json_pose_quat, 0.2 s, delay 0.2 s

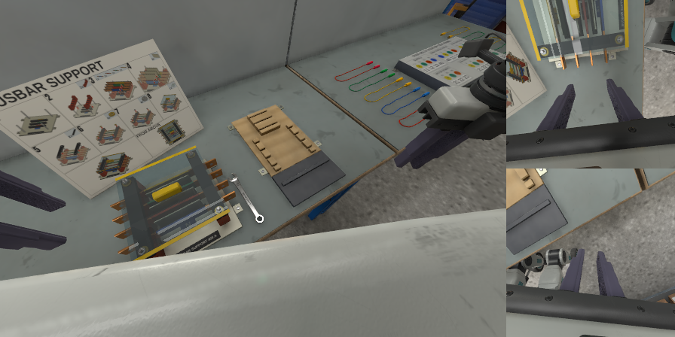R 311 -390 140, 0 0 -100, -25 -97 0, 24. L 261 310 174, 0 1 -100, -92 -38 0, 60. Base. Camera 138 -9 468, 52 -7 -85, -14 -99 0
{"right": {"position": [0.311, -0.390, 0.140], "rotation": [0.001, -0.992, 0.127, 0.002], "gripper": 0.024}, "left": {"position": [0.261, 0.310, 0.174], "rotation": [0.003, -0.832, 0.555, 0.004], "gripper": 0.060}, "base": [0.000, 0.000, 0.000]}

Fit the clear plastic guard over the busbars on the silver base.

{"right": {"rotation": [0.000, -0.992, 0.126, 0.002]}, "left": {"position": [0.243, 0.333, 0.180], "rotation": [0.001, -0.832, 0.556, 0.002]}}
